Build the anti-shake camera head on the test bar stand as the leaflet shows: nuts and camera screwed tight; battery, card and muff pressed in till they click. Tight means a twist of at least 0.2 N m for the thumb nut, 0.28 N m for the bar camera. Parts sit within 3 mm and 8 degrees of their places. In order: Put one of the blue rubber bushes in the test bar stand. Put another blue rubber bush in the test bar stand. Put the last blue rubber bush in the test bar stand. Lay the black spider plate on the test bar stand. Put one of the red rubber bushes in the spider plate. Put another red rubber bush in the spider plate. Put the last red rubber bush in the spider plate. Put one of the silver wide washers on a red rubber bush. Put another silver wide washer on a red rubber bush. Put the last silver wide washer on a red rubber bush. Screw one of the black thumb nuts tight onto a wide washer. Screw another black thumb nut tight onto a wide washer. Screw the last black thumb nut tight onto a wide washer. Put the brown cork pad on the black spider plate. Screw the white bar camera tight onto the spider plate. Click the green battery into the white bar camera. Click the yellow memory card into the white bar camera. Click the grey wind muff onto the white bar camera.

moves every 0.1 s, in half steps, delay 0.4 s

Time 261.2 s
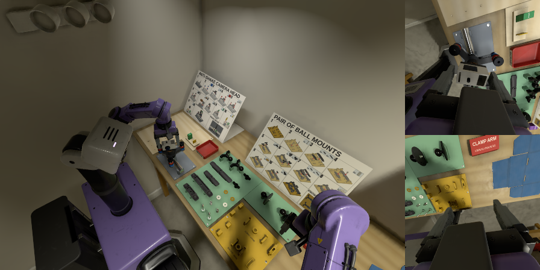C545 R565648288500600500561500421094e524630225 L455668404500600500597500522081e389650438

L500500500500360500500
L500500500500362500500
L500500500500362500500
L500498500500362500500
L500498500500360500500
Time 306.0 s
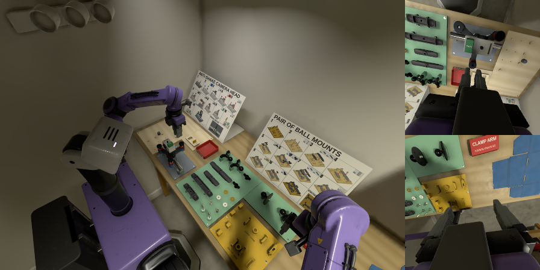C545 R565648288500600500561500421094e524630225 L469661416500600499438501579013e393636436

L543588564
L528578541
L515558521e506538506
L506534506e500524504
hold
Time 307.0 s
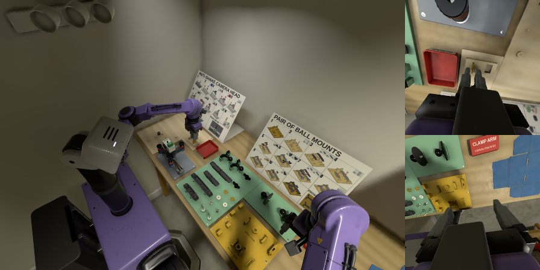C545 R565648288500600500561500421094e524630225 L484690437500600500439500579013e402650439

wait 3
L498514500
L498530500
L498536500
L498530500
L500516502
L500508500
hold
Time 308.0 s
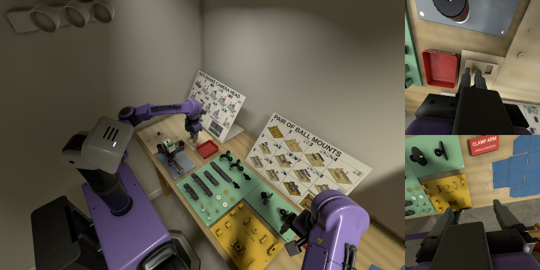C545 R565648288500600500561500421094e524630225 L484692437500600500439500579013e401651439

hold
hold
L500500500500502500487
hold
hold
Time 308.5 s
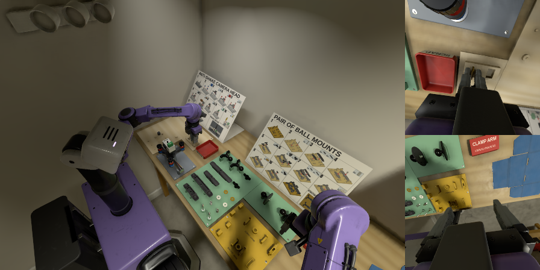C545 R565648288500600500561500421094e524630225 L484696437500600500439500579013e401652440

hold
hold
hold
L498474498
L494446496
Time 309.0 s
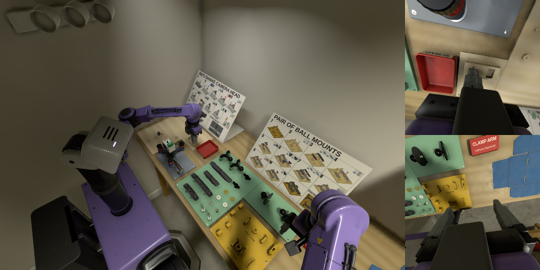C545 R565648288500600500561500421094e524630225 L484696437500600500440500580001e401652440

L483416485
L469400475500498500500e482460493
L454398462
L444402451
L436406445
L433408443
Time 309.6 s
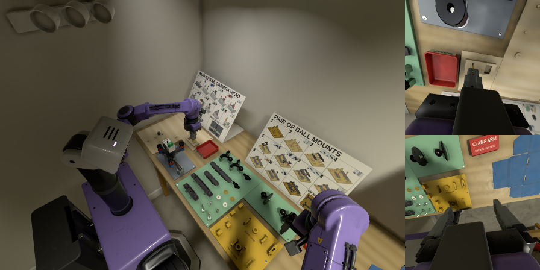C545 R565648288500600500561500421094e524630225 L483686436500600500440500580001e400649439

L433410441
L433410441
L431414439
L429422439
L429456439
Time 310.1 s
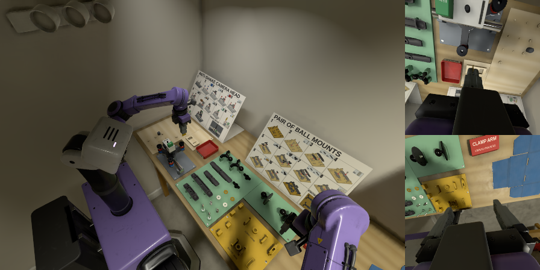C545 R565648288500600500561500421094e524630225 L470665425501600500439500579001e392640437

L433492443
L454526460e468524501
L477540479
L494534494498498502500
hold
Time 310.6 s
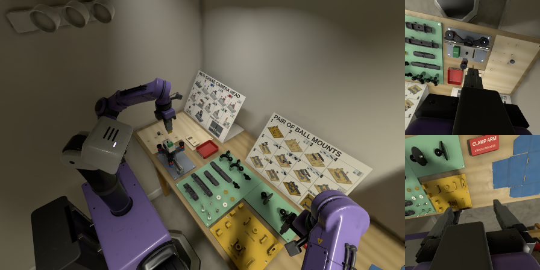C545 R565648288500600500561500421094e524630225 L455650412501600501439500579001e382631432

hold
hold
L498500500
hold
hold
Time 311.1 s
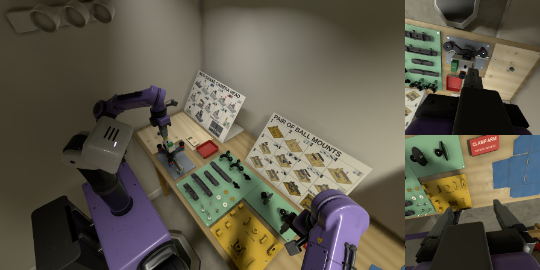C545 R565648288500600500561500421094e524630225 L451656409500600500438500579001e378635432

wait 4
L500502500
L500506500
L500512498
L500514498
L500514498
L500514498
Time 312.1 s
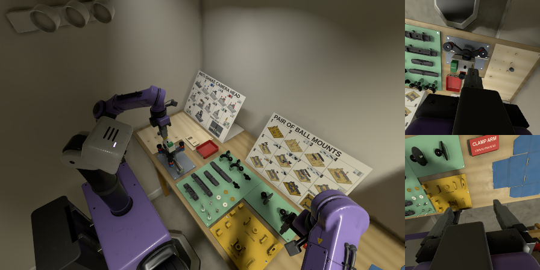C545 R565648288500600500561500421094e524630225 L451656409500600500438500579001e378636432

L500514498
L500514498
L500516498
L500516498
L500514498
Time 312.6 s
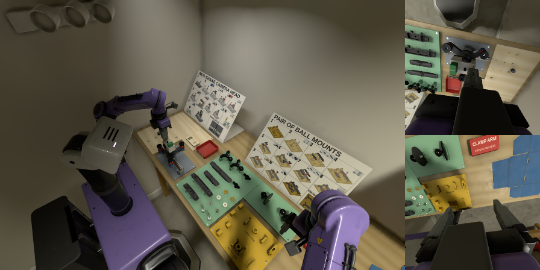C545 R565648288500600500561500421094e524630225 L451659408500600500438500579001e378637433

L500514498
L500512498
hold
hold
L500502498
